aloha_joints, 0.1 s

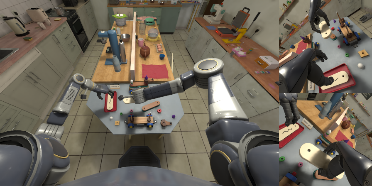R joints 7 84 -119 92 39 -62 101, 480 30 192, 1 0 -100, 99 14 1, 49, tips 16 15 124, 24 79 125, 7 79 125, -10 43 56, -22 42 51. L joints 55 48 -65 69 78 -83 -75, 502 258 179, 0 0 -100, -23 97 0, 61, tips 15 -9 124, 24 -84 125, 6 -85 125, -10 -40 66, -22 -39 59. Torso joints 763. Base. Head 0 54. Camera 107 2 794, 58 0 -82, 0 -100 0
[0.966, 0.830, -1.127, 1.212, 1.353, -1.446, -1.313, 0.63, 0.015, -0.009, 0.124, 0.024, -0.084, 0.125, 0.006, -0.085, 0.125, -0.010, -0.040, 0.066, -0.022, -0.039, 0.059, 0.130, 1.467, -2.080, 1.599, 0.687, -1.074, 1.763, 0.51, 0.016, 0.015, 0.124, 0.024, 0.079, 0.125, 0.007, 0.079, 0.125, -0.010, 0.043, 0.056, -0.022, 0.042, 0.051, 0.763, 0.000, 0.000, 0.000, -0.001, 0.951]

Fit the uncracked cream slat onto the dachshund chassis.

[1.075, 0.760, -1.178, 1.382, 1.303, -1.461, -1.222, 0.64, 0.015, -0.008, 0.125, 0.024, -0.084, 0.125, 0.006, -0.085, 0.125, -0.010, -0.040, 0.066, -0.022, -0.039, 0.060, 0.160, 1.470, -2.071, 1.772, 0.660, -1.223, 1.883, 0.36, 0.017, 0.044, 0.117, 0.023, 0.062, 0.122, 0.006, 0.064, 0.121, -0.010, 0.043, 0.056, -0.022, 0.042, 0.051, 0.765, 0.000, 0.000, 0.000, -0.002, 0.949]
